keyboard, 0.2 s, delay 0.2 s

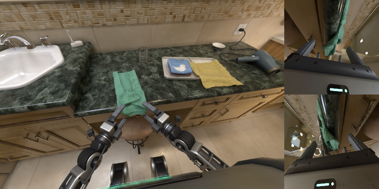R 19 431 252, -68 14 71, 10 99 -10, 101. L -93 432 234, 41 14 90, 6 -99 13, 103. Base. Head -8 50. Camera 430, 0 77 64, 100 0 0

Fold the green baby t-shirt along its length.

R> a4 f1 w5 L> d3 f1 w6
